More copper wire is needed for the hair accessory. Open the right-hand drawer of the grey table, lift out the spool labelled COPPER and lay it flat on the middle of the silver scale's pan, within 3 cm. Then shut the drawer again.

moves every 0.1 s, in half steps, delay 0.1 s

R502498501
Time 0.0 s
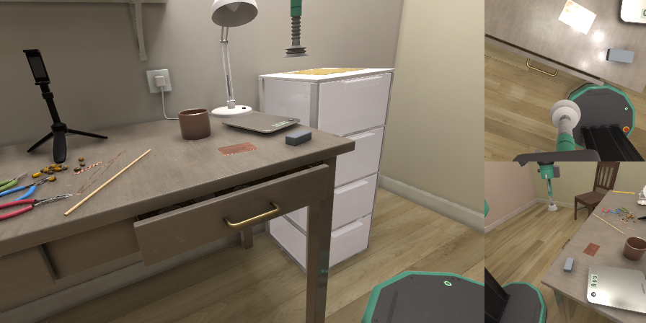C524 R523505369499600500560500580040e586388365

R502504501
R502514501e498516499
R502528501e500532500
R504540502e500542500
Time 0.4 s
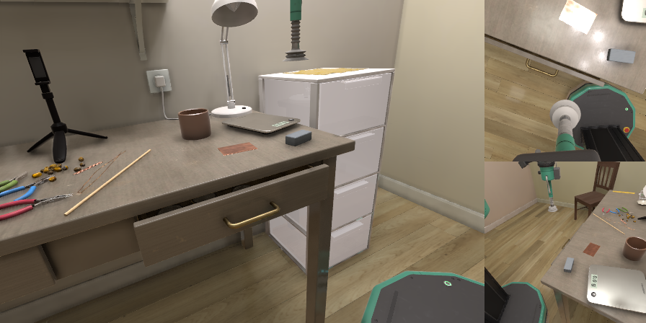C524 R523509369500600500560500580040e586392365

R502550501e496546500
R502550501e496546500
R502546501e498544499
R502540501e500542500
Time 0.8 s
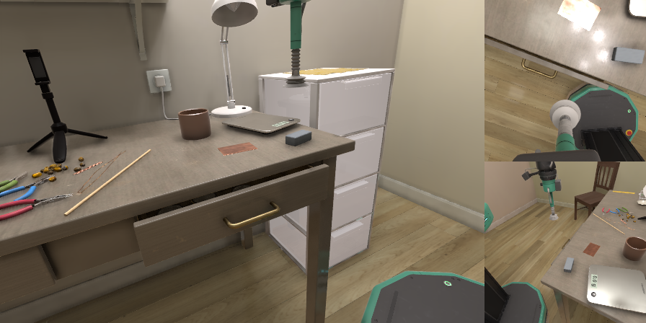C524 R523520369500600500560500580040e585401365

R504538502e500542500
R502538501e500542500
R502542501e498542499
R502538501e500540500
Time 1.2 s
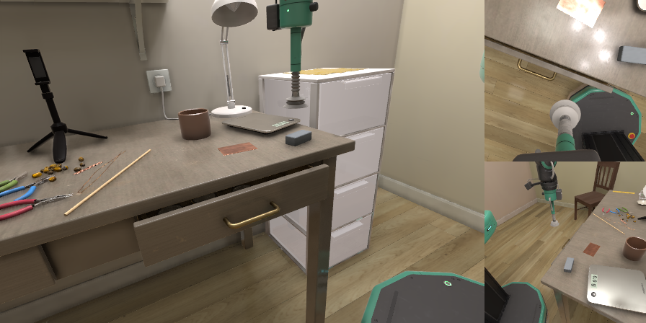C524 R523529369500600500560500580040e585410365

R502536501e501540498
R502530501e504538500
R502518501e507528499
hold
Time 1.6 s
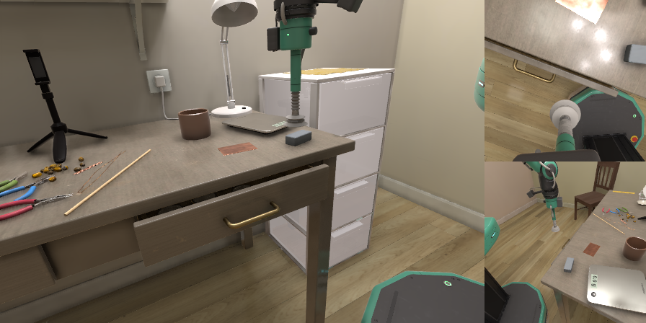C524 R523535369500600500560500580040e586418365

hold
hold
hold
hold
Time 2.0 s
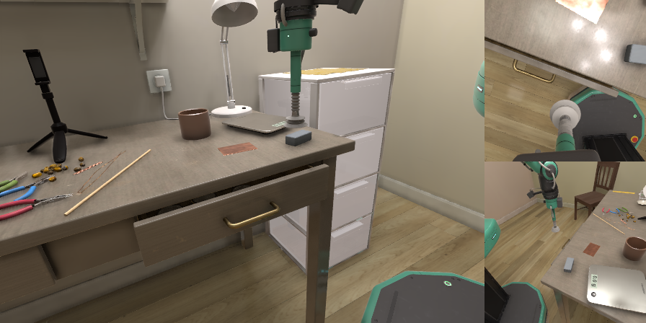C524 R523535369499600500560500580040e586418365

R506516496499500506500
R508536493499500513500
R512556488494500522500
R513570486493500530500
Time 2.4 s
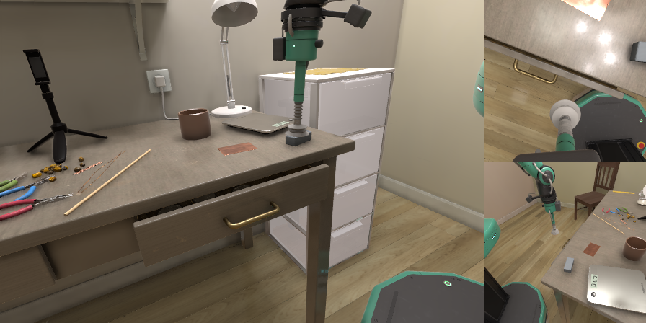C524 R524542368491600499559507580040e587418365

R514578489498502532500
R512576488504502533500
R507558490507502528500
R504536500511504518500
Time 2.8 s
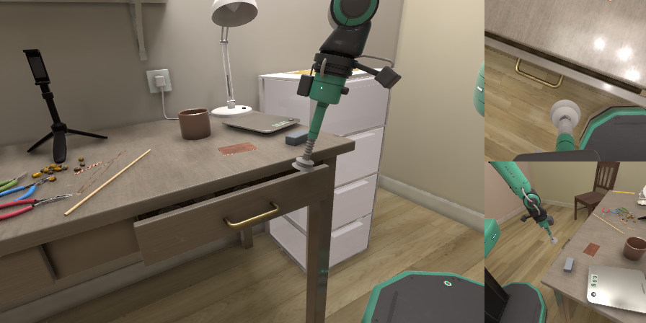C524 R526558365469595500557518580040e583422364

R505526504513504510500
R505524504515504507500
R502522501515504509500
R502528501520508514500
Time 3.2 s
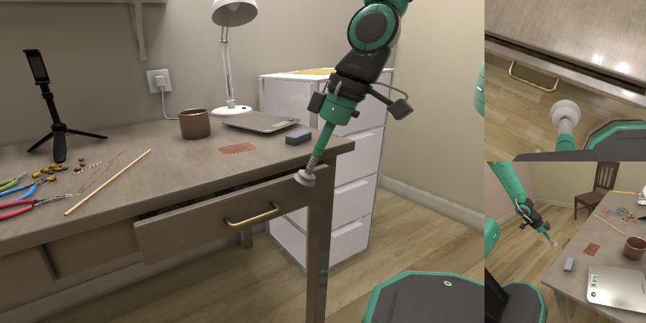C524 R527564365463592511559514580040e577425359

R501532503528510515500
R500532504533512515500
R501528507535512514500
R500524509535512514500
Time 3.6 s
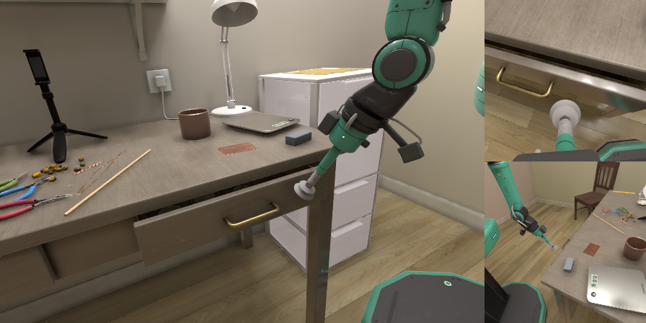C524 R527571366456583534564503576040e569436346

R498522508534512516500
R498518510534512518500
R498516510534510518500
R498514510534510518500
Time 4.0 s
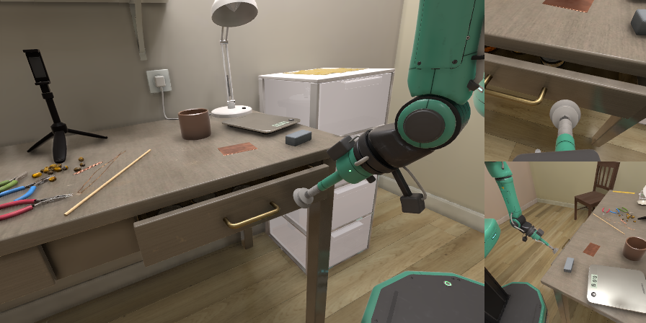C524 R526575367451566557571492570040e564451331

R498514510534510518500
R497512512532508517500
R497510512531508519500
R494510513533508520500
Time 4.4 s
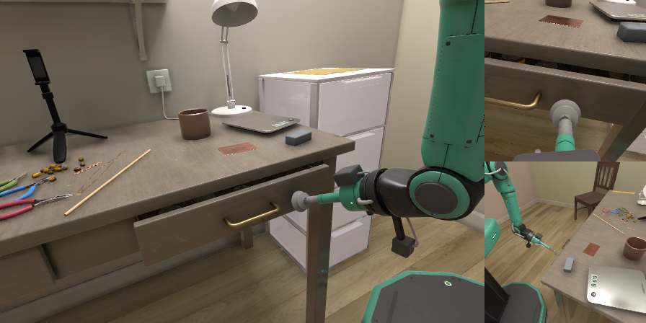C524 R525578369449543574578486562040e563469320

R494508513534508518500
R493506515534508518500
R493506515532508517500
R493506515528508515500
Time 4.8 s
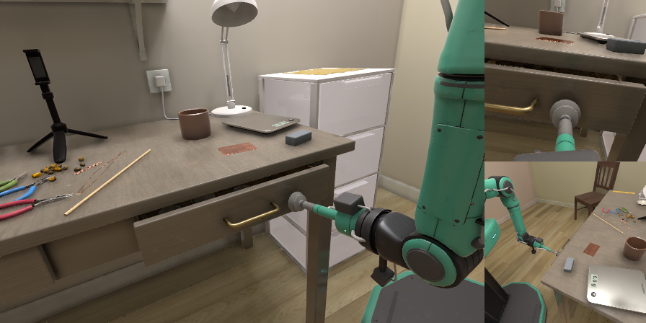C524 R524580372451516586584482552040e563490317

R493502515525506514500
R492500518517504510500
R491500520508502506460
R492500518504500502500
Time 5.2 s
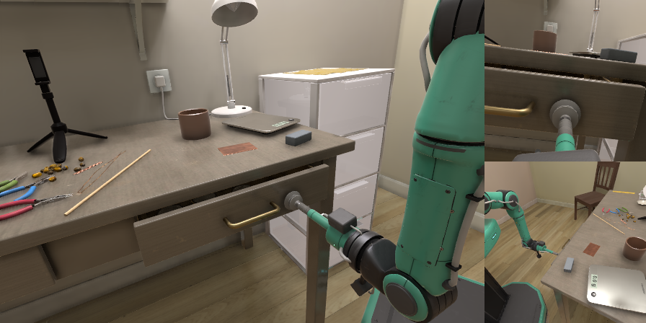C524 R522580376454501589587482545040e562501321

R495500515
R498500510
hold
hold
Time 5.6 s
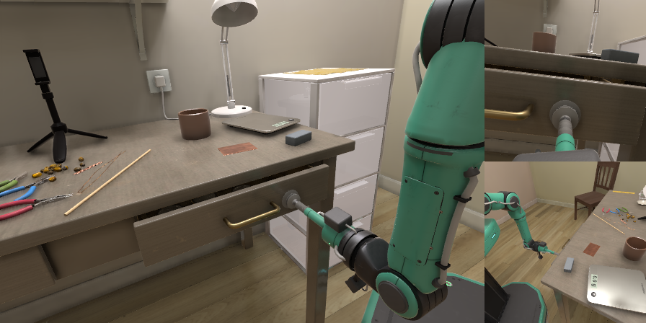C524 R521580377454500589587481546000e561501322

R501500503
R506500492
R516500474
R528500454500500500500
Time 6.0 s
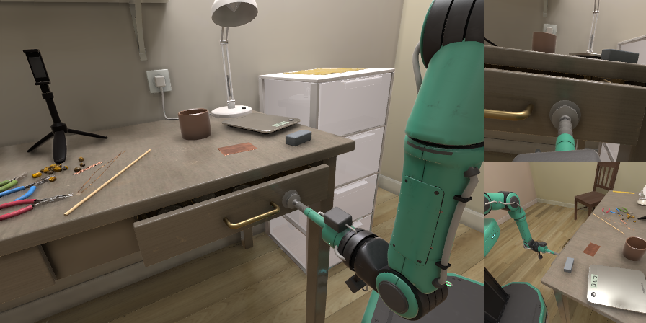C524 R522580376454500589587481545000e562501321

R537500435
R544500425
R547498418
R547498418
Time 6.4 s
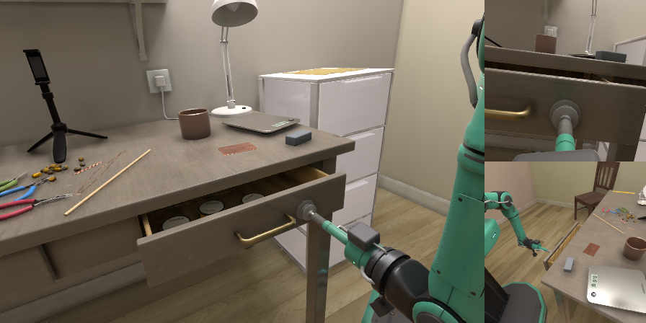C524 R530580361454500589587481545000e571502310

R545498417
R544498419
R542498425
R538498434
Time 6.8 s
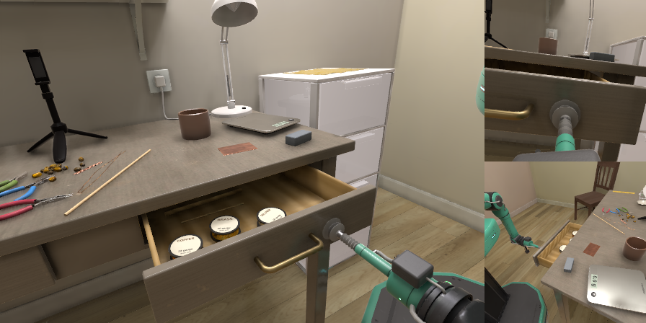C524 R538580345454500589587481545000e581503301

R528498449
R521498465
R513498477500500500530
R505500489
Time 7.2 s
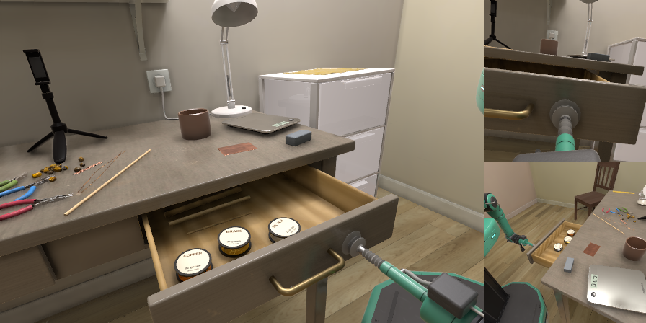C524 R542580338454500589587481545000e586504298

R502500496
R501500498
hold
hold
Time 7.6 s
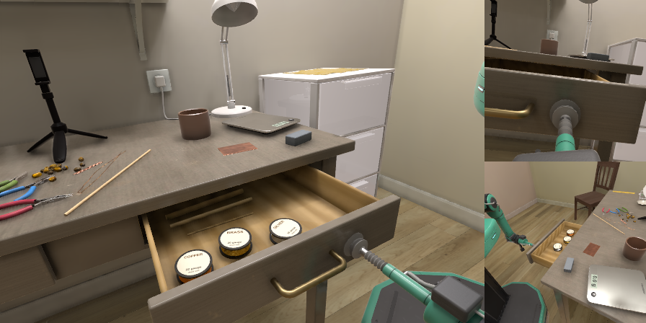C524 R542581337454500589587481545040e587505297

R499498502
hold
hold
hold
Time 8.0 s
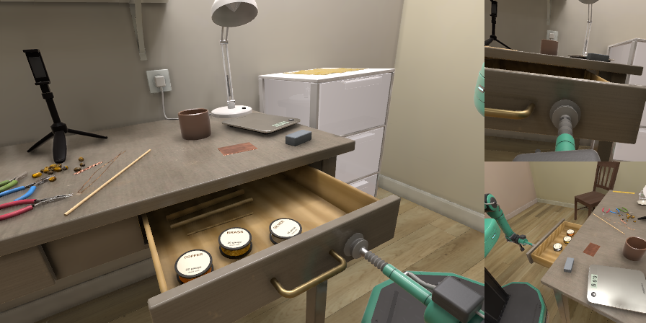C524 R542580337454500589587481545040e587504297

R502488492500496500500
R500476482498494499500
R493468477489490495500
R485466480482484492500
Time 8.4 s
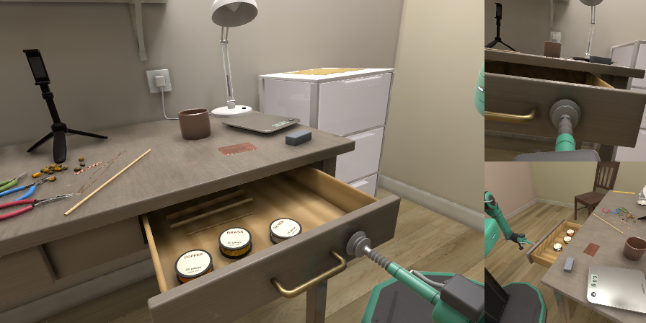C524 R541576334450504586585481550040e588498295

R482466483478476490500
R480470486480472491500
R479472488480470491500
R479474488480470491500
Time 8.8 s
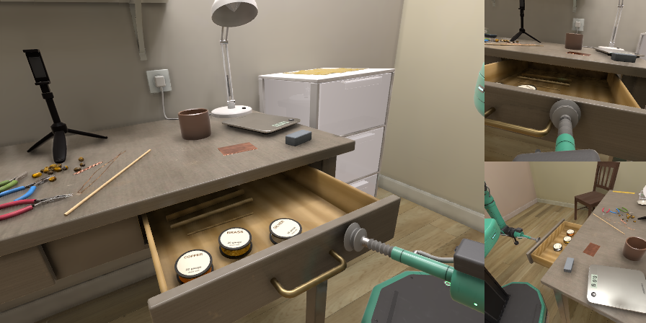C524 R537570330434520573571485568040e590478294

R481474489481472489500
R480476491479472488500
R479478493477474487500
R479480493478474485500
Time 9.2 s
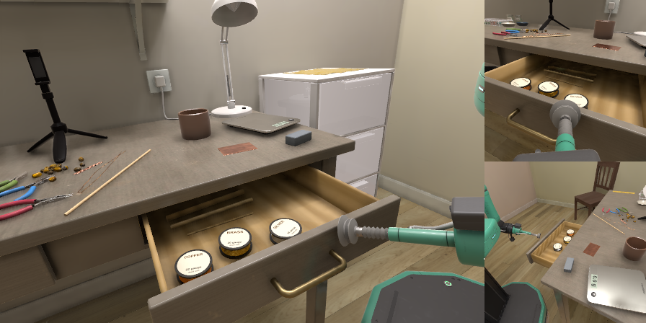C524 R533565327423536553554492584040e590461299

R477480493477476483500
R474480494478478481500
R471482495478478481500
R470486497476478480500
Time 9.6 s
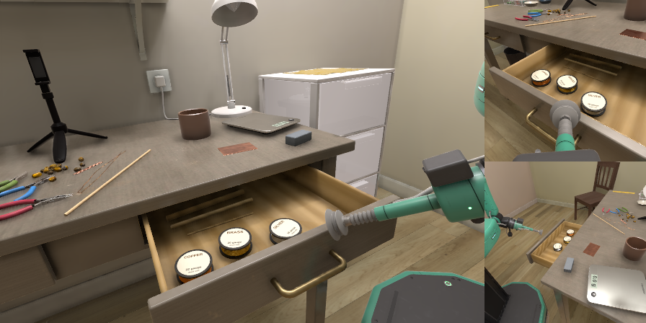C524 R527560326422553532538500593040e586445311

R467488500476478480500
R462490502476478480500
R458494505476478480500
R455498506476478480500
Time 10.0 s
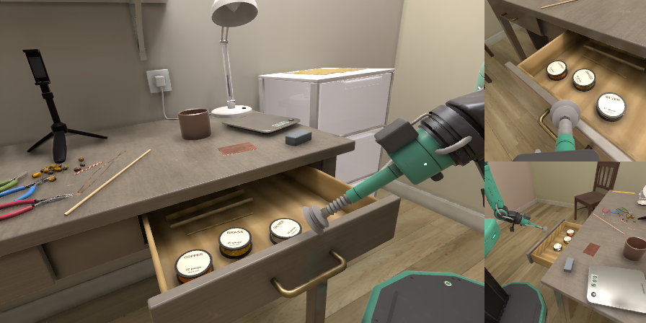C524 R519558326427568509523512596040e581434329

R448500507477478478500
R442498511477478478500
R440498514483484479500
R440498514490490478500
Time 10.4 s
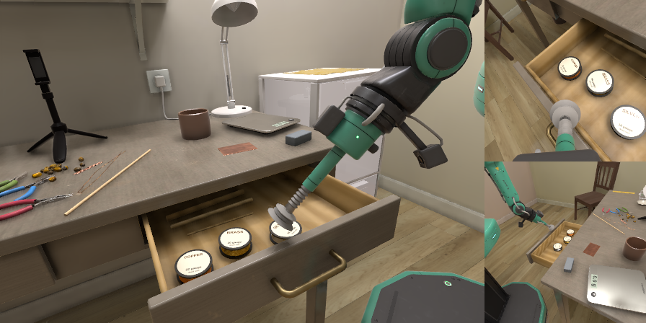C524 R507558329439578489513524596040e575430346

R438498511495492478500
R425500518506498478500
R410502522515502476500
R409512515519506474500
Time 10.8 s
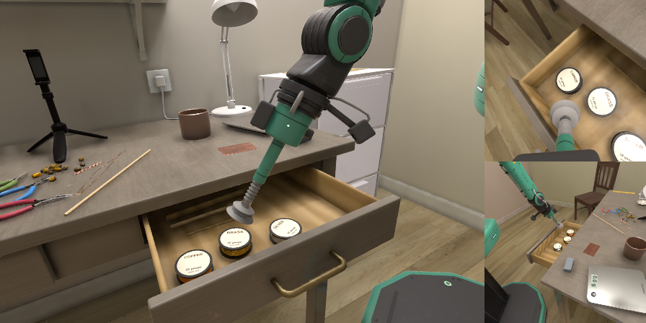C524 R491558333453588490515519597040e569434350

R416524514521508474500
R436540505519508474500
R455550497515506476500
R473544492512504484500
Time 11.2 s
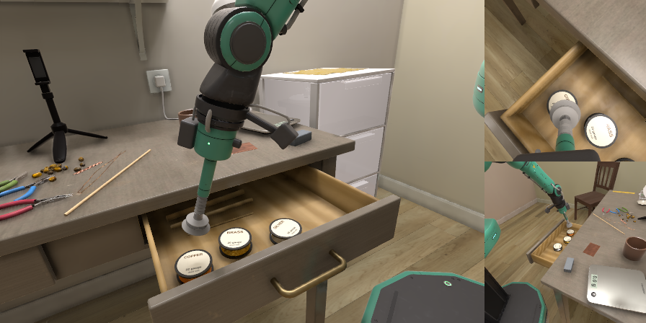C524 R476567334472596505522502597040e557453346

R486530491510502489500
R495514496
hold
hold
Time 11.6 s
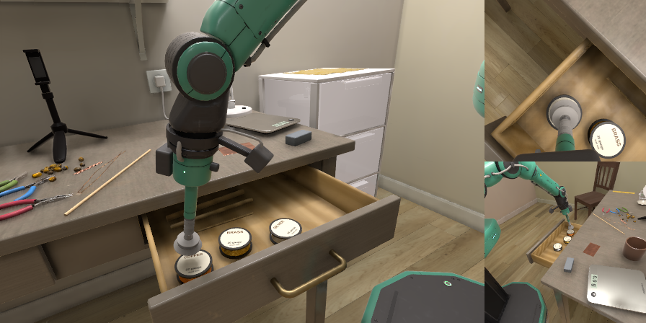C524 R474571333477597509523496597040e554461344

hold
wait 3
R503496499
hold
hold
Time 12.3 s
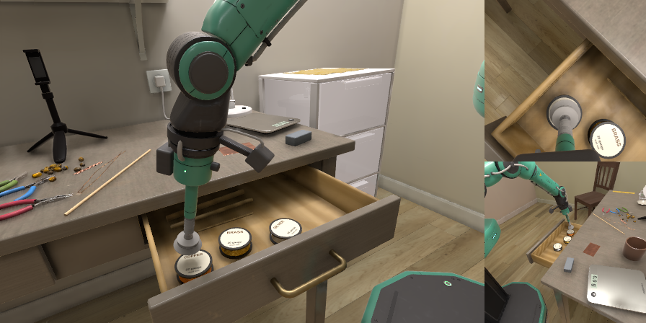C524 R474571333477597509523496597040e554461344

hold
R502510501
R500524500
R502538501
R503542499
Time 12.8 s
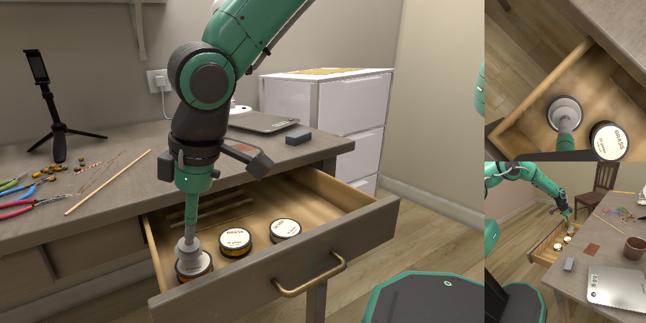C524 R474576333477597509523496597040e553464343

R502534501
R499522502500500500500
R498516504
R498514504500500500460
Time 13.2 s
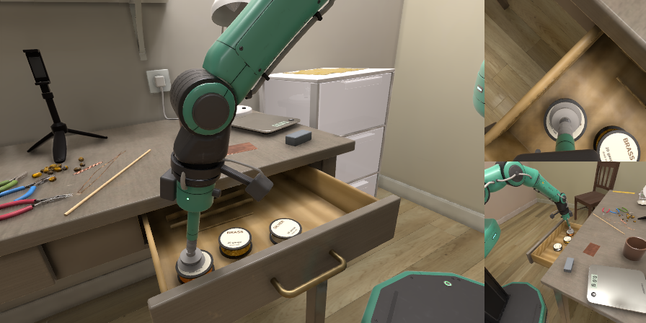C524 R473582333477597509523496597040e552469343

R499510502
hold
R502502501
hold
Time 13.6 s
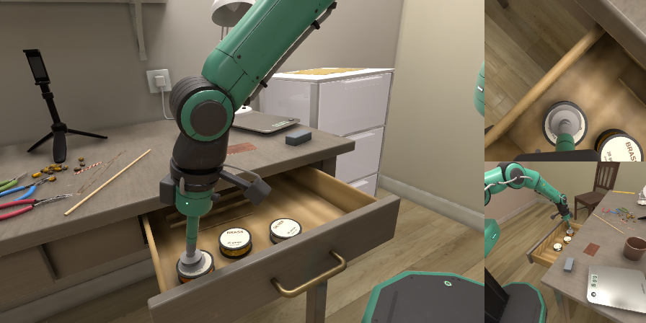C524 R473583333478597509523496597000e551471343

hold
hold
hold
hold
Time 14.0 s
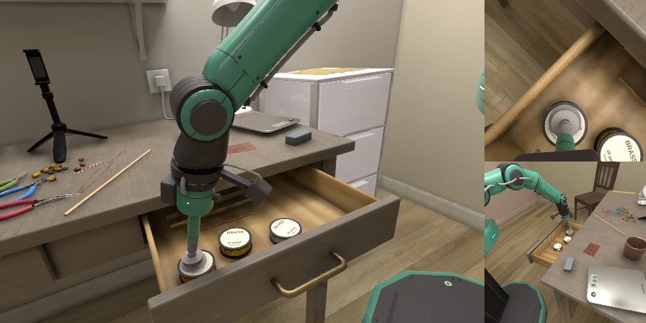C524 R473583333478597509523497597000e551472343

R495502502
R493504501
hold
hold
R497506501
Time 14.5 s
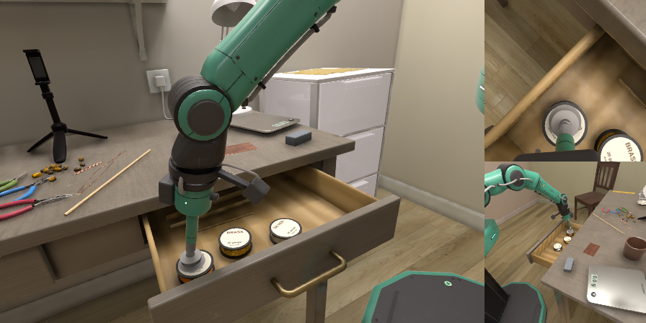C524 R473583333479597509523497597000e551473343

hold
R497504501
R497492501
R497478501
R496458500
R497442501501502503500
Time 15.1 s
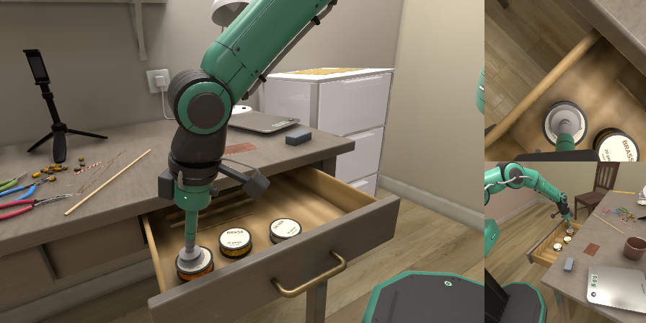C524 R473578334478597509523497597000e552469344

R497422501
R497406501502504501500
R496400503502504501500
R500400509502506501500
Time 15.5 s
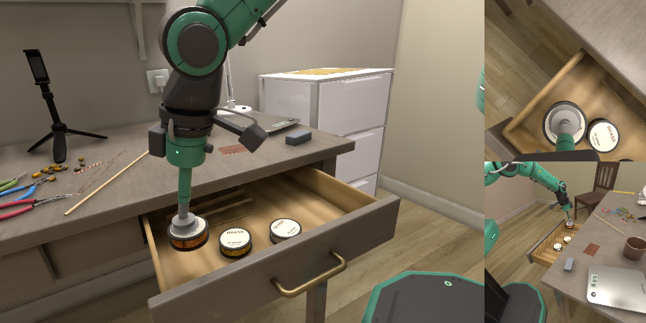C524 R473559334478597509526497597000e555456344

R507410523502506501500
R510424540502506501500
R517448563502508501500
R524468582500510500500
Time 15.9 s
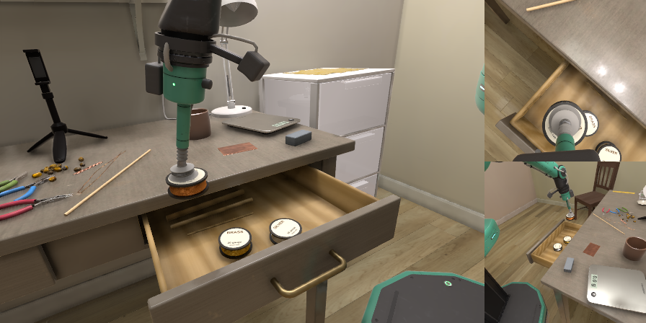C524 R476543342478597511530496595000e561444349

R528486592499510502500
R530498598501508503500
R531504600504510502500
R531504600502510501500
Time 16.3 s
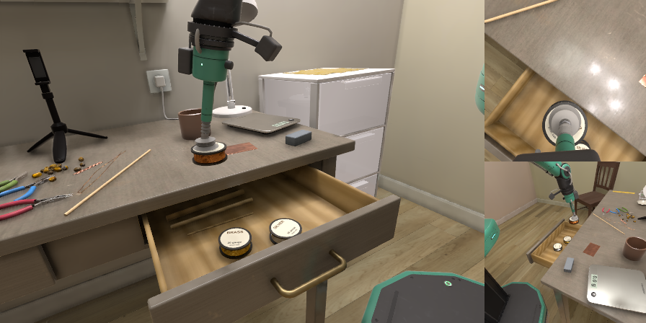C524 R483541363479597512537497593000e565436359

R531504600502510501500
R531502600502510501500
R531504600502510501500
R531502600502510501500
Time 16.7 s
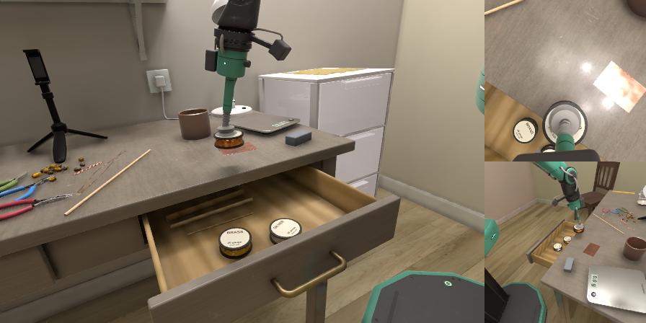C524 R490542384480597513544497590000e569433369

R531502600504510502500
R531504600504508502500
R531504600502506501500
R530502602502506501500
